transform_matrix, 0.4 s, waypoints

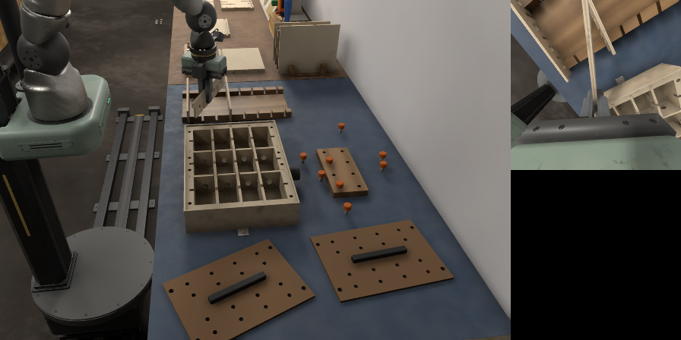R 425 6 877, 0 1 -100, 90 -44 0, 5. Base. Camera 397 -1096 1458, 12 79 -60, 99 -14 1
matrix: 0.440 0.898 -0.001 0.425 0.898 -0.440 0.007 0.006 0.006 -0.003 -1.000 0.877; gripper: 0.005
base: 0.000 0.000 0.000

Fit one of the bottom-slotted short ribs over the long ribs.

matrix: 0.785 0.620 -0.001 0.435 0.620 -0.785 0.005 -0.122 0.002 -0.004 -1.000 0.876; gripper: 0.000
